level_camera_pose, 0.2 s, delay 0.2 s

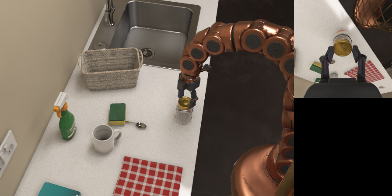R 176 1139 984, 1 100 -1, 63 -1 -78, 55. Camera 1263, 1 76 66, 100 -2 0
R544785496501600499563499422055

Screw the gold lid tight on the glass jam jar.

R544785496501600499563499422042
